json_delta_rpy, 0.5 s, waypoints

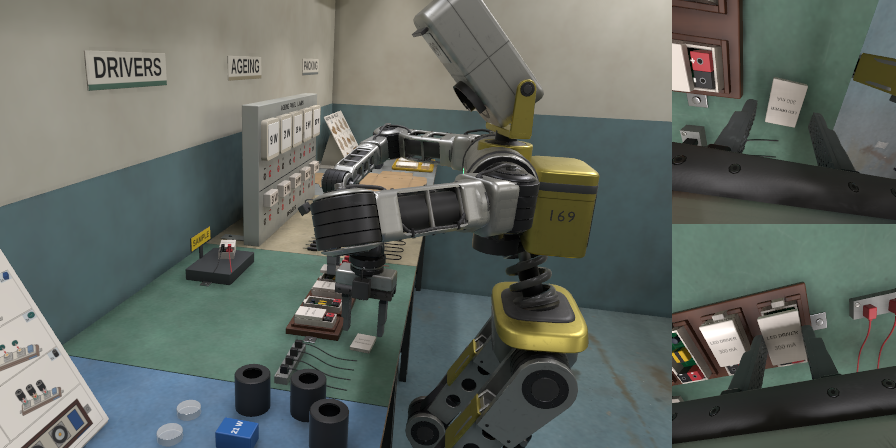R 395 -106 63, 1 0 -100, 0 -100 0, 39. L 278 146 43, 0 0 -100, -99 10 0, 58. Base. Camera 148 1097 545, 19 -94 -29, -98 -21 4

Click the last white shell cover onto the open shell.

{"right": {"position": {"x": 0.0, "y": -0.1, "z": -10.0}, "rotation": {"roll": -0.5, "pitch": 1.0, "yaw": 0.0}, "grip": 0.26}, "left": {"position": {"x": -1.0, "y": -0.5, "z": -19.1}}, "base": {"forward": 0.1, "left": 0.0, "turn_left": 0.0}}
